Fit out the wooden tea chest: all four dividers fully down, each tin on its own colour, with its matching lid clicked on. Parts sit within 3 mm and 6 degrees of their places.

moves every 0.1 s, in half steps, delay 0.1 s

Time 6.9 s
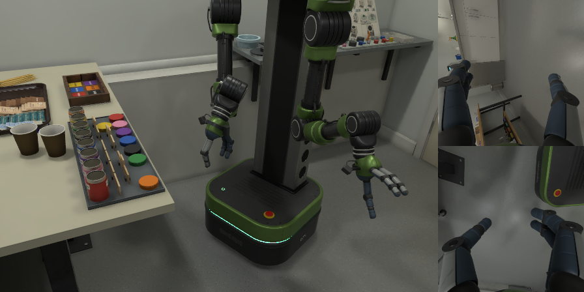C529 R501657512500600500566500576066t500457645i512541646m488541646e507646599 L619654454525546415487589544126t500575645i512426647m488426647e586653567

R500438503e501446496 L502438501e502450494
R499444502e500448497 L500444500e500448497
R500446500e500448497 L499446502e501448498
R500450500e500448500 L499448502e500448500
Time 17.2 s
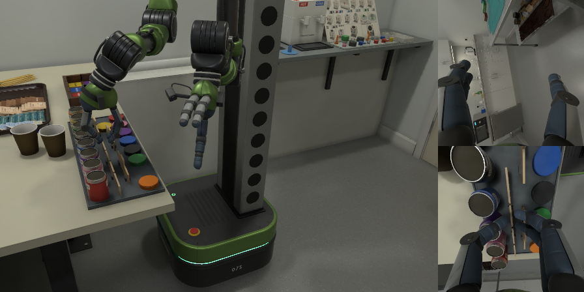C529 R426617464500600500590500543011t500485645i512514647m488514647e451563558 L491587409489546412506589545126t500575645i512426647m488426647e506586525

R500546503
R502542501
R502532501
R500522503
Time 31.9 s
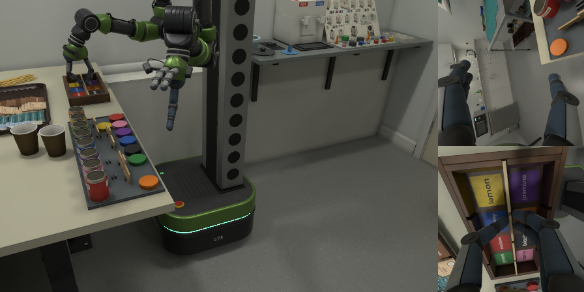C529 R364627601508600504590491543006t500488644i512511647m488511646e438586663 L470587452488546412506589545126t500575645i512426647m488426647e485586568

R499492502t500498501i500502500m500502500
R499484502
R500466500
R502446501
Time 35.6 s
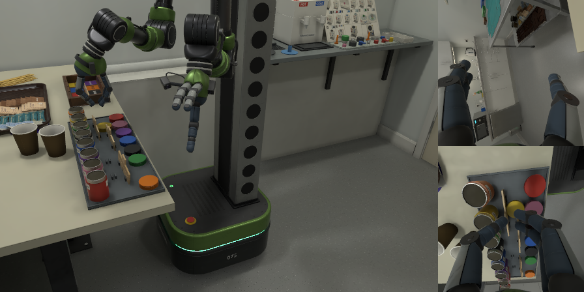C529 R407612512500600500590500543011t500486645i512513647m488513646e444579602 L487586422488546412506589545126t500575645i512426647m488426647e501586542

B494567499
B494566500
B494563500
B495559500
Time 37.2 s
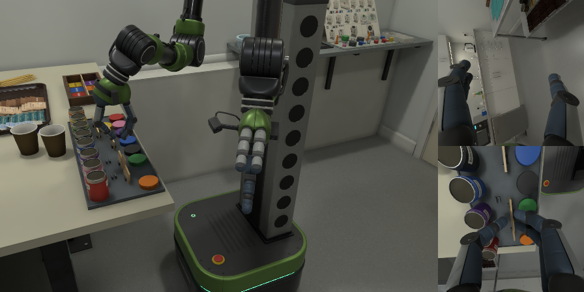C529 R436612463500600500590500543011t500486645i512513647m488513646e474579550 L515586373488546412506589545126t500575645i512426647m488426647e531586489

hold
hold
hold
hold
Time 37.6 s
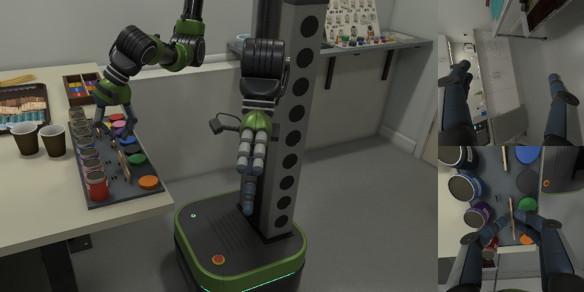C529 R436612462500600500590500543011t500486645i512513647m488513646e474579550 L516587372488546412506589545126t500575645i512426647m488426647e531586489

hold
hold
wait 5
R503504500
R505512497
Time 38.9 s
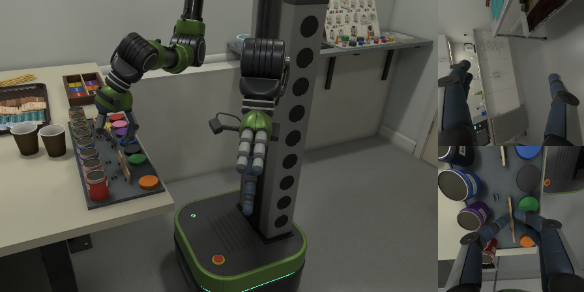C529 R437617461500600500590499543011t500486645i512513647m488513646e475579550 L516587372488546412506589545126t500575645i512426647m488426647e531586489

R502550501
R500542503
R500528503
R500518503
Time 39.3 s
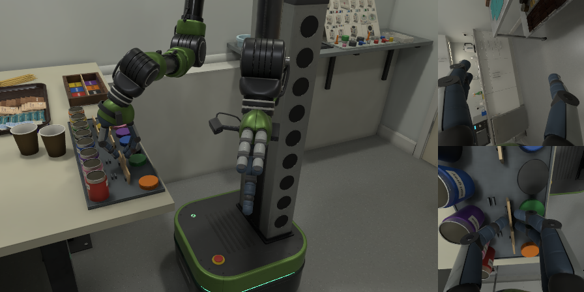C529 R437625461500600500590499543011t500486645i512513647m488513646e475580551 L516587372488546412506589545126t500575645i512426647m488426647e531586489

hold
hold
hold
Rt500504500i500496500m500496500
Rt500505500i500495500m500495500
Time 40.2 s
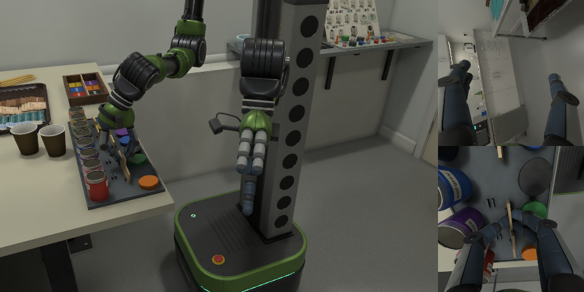C529 R437627461500600500590500543002t500489646i512508647m488508647e475580551 L515587372488546412506589545126t500575645i512426647m488426647e531586489

R502480501t500521489i500487493m500487493
R502458501t500532480i500479487m500479487
R500438503t500533478i500475485m500475485
R500416503t500531479
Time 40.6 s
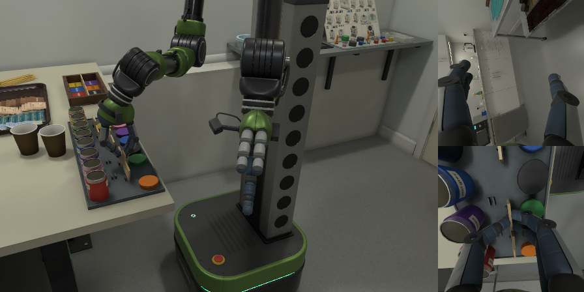C529 R437623461500600500590500543000t500492644i512507646m488507646e475580551 L516587372488546412506589545126t500575645i512426647m488426647e531586489

R499406504
R496410515500504500500
R489426530501510498500
R475446557501518498500
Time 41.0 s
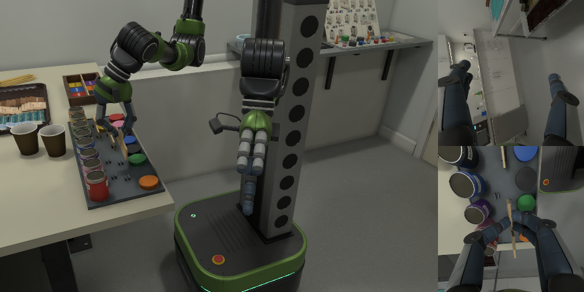C529 R437608462500600500591500542000t500492644i512507646m488507646e474579549 L516587372488546412506589545126t500575645i512426647m488426647e531586489

R462464585501526496500
R451476609501532496500
R446482621501536496500
R444484627501538496500
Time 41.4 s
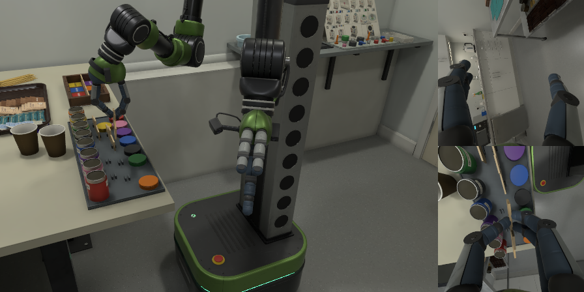C529 R430601476503600500596498527000t500492644i512507646m488507646e473581554 L515587372488546412506589545126t500575645i512426647m488426647e531586489

R444488627501538496500
R443490629502538494500
R443492629502538494500
R443494629501538496500
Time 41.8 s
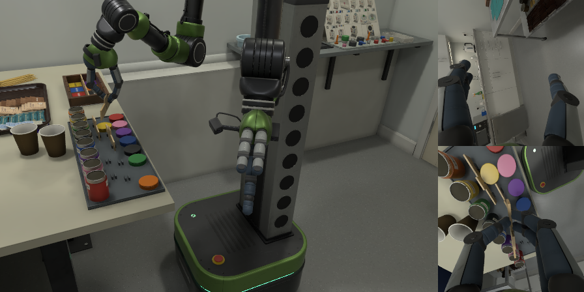C529 R420599498506600499600494504000t500492644i512507646m488507646e473584564 L516587372488546412506589545126t500575645i512426647m488426647e531586489

R443496629501538496500
R443496629503538497500
R443496629503538497500
R443498629503538497500
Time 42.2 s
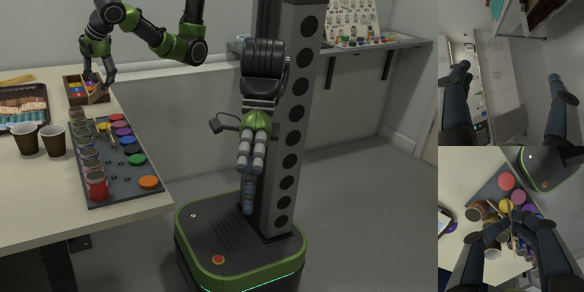C529 R410599520508600497598491482000t500492644i512507646m488507646e474585572 L516587373488546412506589545126t500575645i512426647m488426647e531586489

R443498629501538496500
R443500629501538496500t500530481i500474485
R443500629502538494500
R443502629504538495500
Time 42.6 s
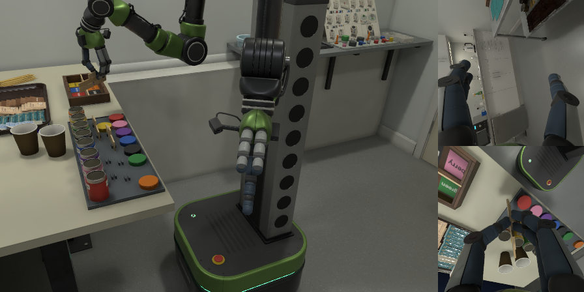C529 R401598542511599495591488460000t500492644i512506646m488507646e474585577 L515587373488546412506589545126t500575645i512426647m488426647e531586489

R441502627503538497500
R441504627503538497500
R441504627501538496500
R443506629501538496500
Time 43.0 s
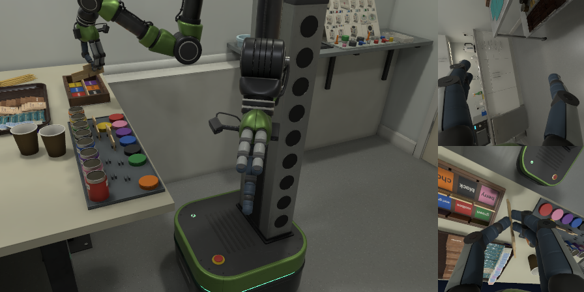C529 R391599565512599493579486440000t500492644i512506646m488507646e470585579 L515587373488546412506589545126t500575645i512426647m488426647e531586489

R443508629501538496500
R443510629503538497500
R443512626504538495500
R445516623503536497500
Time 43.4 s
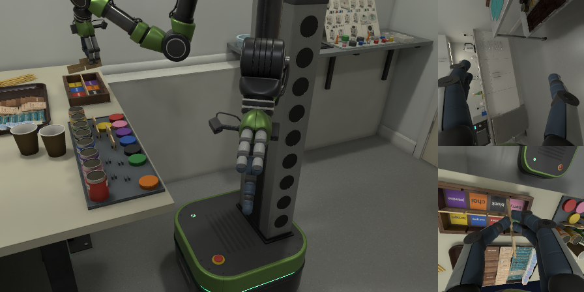C529 R381601587514599490562483423000t500492644i512506646m488507646e462584582 L515587373488546412506589545126t500575645i512426647m488426647e531586489

R449520615503534497500
R458528594503530497500t500529481i500474484m500474484
R469538570503524497500
R483552540501514498500
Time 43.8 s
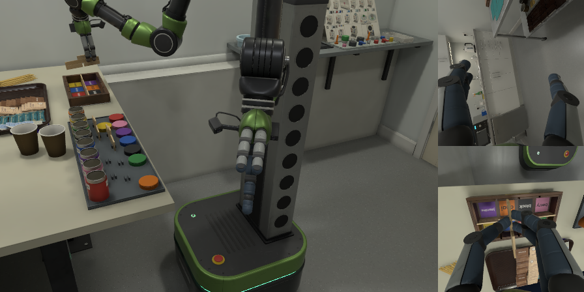C529 R372605606514598488545483412000t500492644i512506646m488506646e452581587 L515586373488546412506589545126t500575645i512426647m488426647e531586489

R493560518
R499552504
R503536500
R503518500
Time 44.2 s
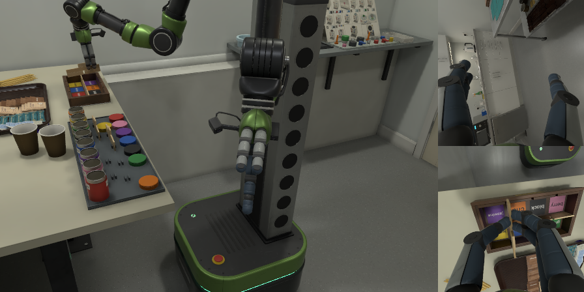C529 R371614609514598487541482411000t500492644i512506646m488506646e452580589 L515586373488546412506589545126t500575645i512426647m488426647e531586489

R503508500
hold
hold
R500500500
hold
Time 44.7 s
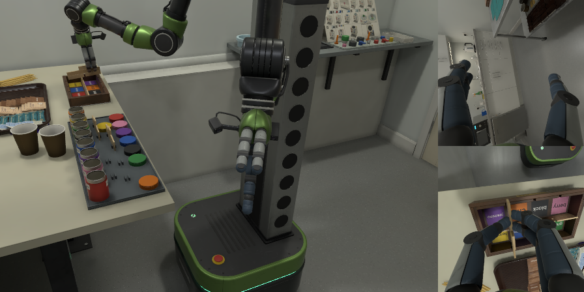C529 R371616609514598488541483411000t500492644i512506646m488506646e453581589 L515586373488546412506589545126t500575645i512426647m488426647e531586489

hold
R503498500
hold
R503498500
R498498499503500503500
R494498498503500505500
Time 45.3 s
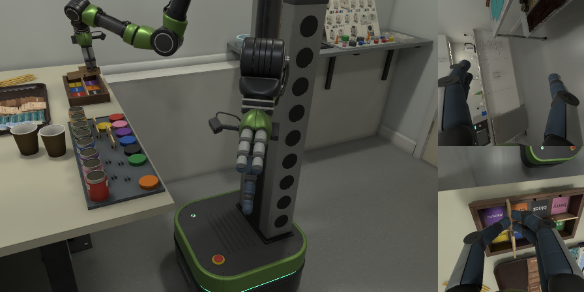C529 R371616609514598488541483411000t500492644i512506646m488506646e453581589 L515586373488546412506589545126t500575645i512426647m488426647e531586489

R493498497505500507500
R493498497
R497498497503500503500
R500500500
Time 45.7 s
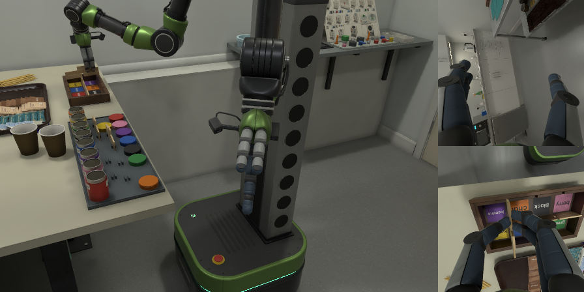C529 R369616608511599490542486410000t500492644i512506646m488506646e453581588 L515586373488546412506589545126t500575645i512426647m488426647e531586489

hold
R502500501
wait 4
R501498498
hold
hold
R503498500t500529483
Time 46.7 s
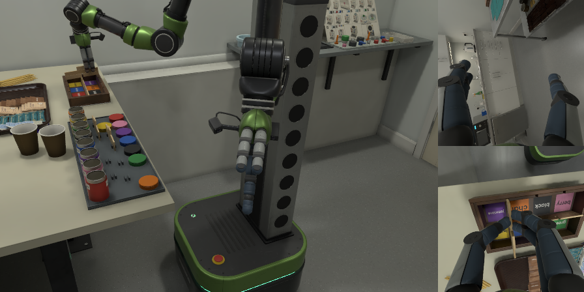C529 R369616608511599491542487410000t500492644i512506646m488506646e453581588 L515586373488546412506589545126t500575645i512426647m488426647e531586489

hold
hold
R503502500
R503504500
R503506500
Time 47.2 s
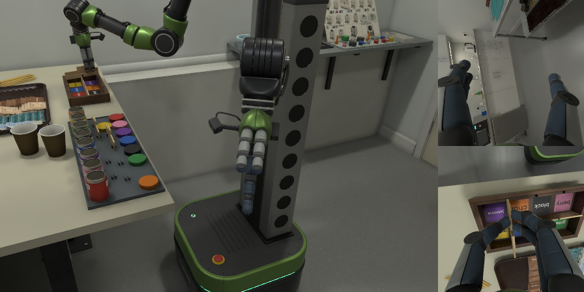C529 R369616608511599491542487410000t500492644i512506646m488506646e453581588 L515586373488546412506589545126t500575645i512426647m488426647e531586489

R502506501
R502506501
hold
R501502498
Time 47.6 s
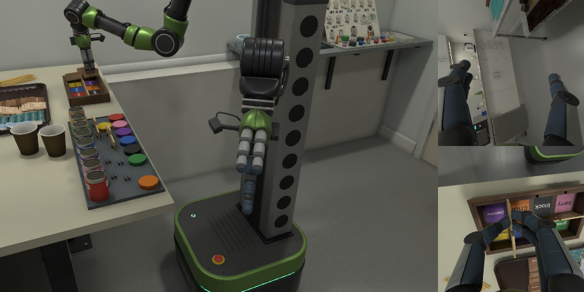C529 R369618608511599491542487410000t500492644i512506646m488506646e454581588 L515586373488546412506589545126t500575645i512426647m488426647e531586489

R503500497500498500500
R504500495500496500500
hold
hold
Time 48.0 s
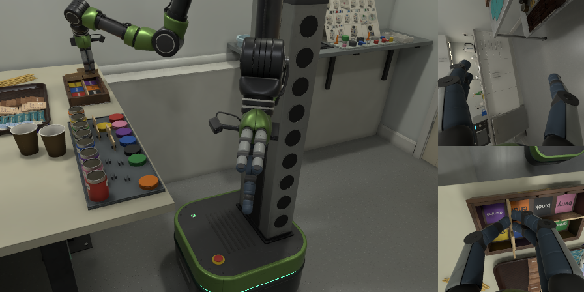C529 R369618608511599491543487410000t500492644i512506646m488506646e454581588 L515586373488546412506589545126t500575645i512426647m488426647e531586489

R500502500
R499504502499500502500
R499504502
R499504502
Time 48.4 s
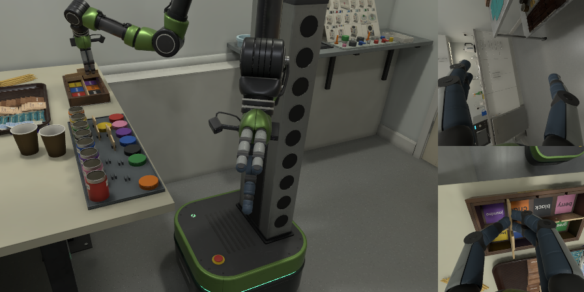C529 R369619608511599491543487411000t500492644i512506646m488506645e454581588 L515586373488546412506589545126t500575645i512426647m488426647e531586489

R500504500499500502500
R500504500497500503500
R500502500499500504500
R501502498499502504500
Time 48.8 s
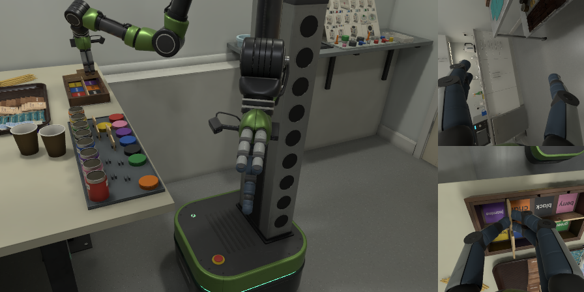C529 R369619608510599490543486411000t500492644i512506646m488506645e454581588 L515586373488546412506589545126t500575645i512426647m488426647e531586489

R503502497t500529482i500473483m500474484
R504502495500506500500
R504502495
R503502497500502500500
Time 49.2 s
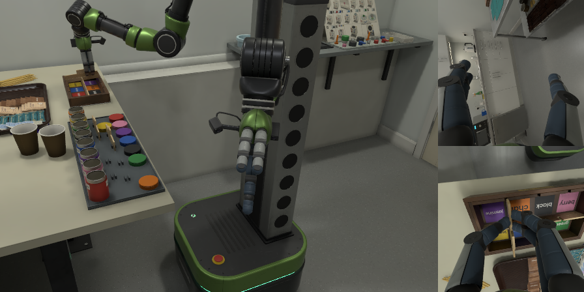C529 R369620607508599490542487410000t500492644i512506645m488506645e455582588 L516586373488546412506589545126t500575645i512426647m488426647e531586489

R502502501499498502500
R502502504499494502500
R501502506
R503502503
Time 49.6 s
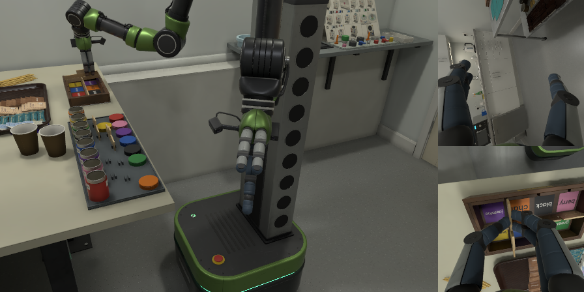C529 R369620607508599489542487410000t500492644i512506645m488506645e455582588 L515587373488546412506589545126t500575645i512426647m488426647e531586489

R503502500500502500500
R505502497500506500500
R505502497
R506504499
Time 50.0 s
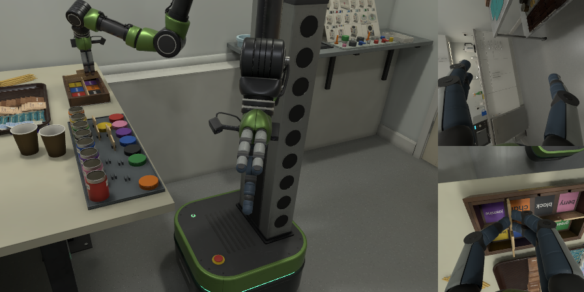C529 R369620607508599490542487410000t500492644i512506645m488506645e455582587 L515587373488546412506589545126t500575645i512426647m488426647e531586489

R504506501499498502500
R505506504
R505506504499496502500
R505506504
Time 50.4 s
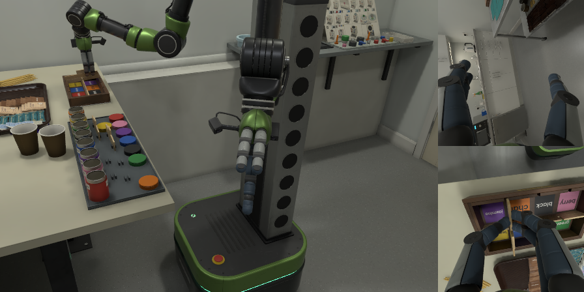C529 R369620607507599489541487410000t500492644i512506645m488506645e456582587 L515587373488546412506589545126t500575645i512426647m488426647e531586489

hold
hold
R506504502
R506500502
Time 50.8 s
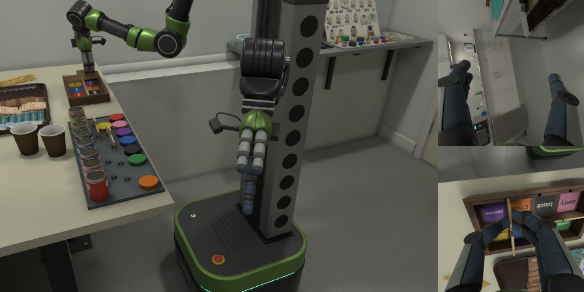C529 R369620608507599489542487410000t500492644i512506645m488506645e456582588 L516587373488546412506589545126t500575645i512426647m488426647e531586489

R506494502
R503488503
R502482501
R500476500499500502500
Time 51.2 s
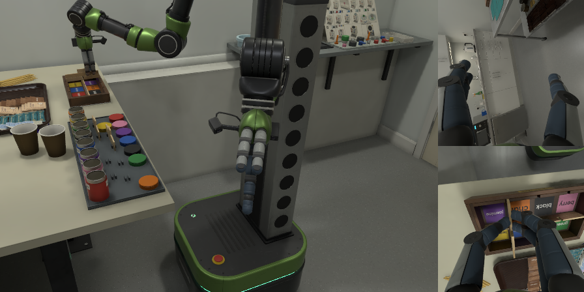C529 R369619608507599489542487410000t500492644i512506645m488506645e456582588 L515586373488546412506589545126t500575645i512426647m488426647e531586489

R501478498
hold
R503494500
hold
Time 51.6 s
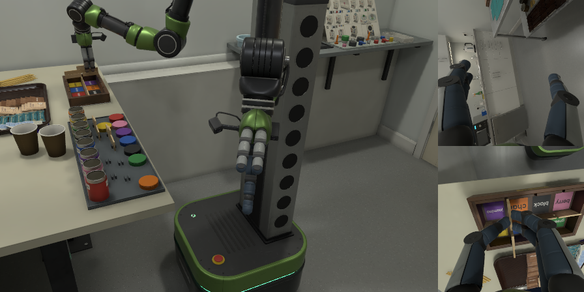C529 R369616608506599489542487410000t500492644i512506645m488506645e456582588 L515586373488546412506589545126t500575645i512426647m488426647e531586489

hold
R500498503504500498500
R500500503508498496500
R500504503508498496500
R502506501
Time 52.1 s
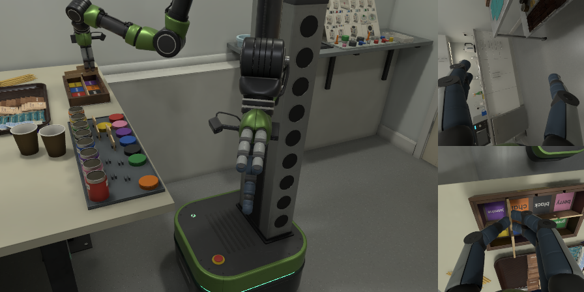C529 R369616608508599491543489410000t500492644i512506645m488506645e455582588 L515586373488546412506589545126t500575645i512426647m488426647e531586489

R502508501
R503506500
R504506501
R503504500
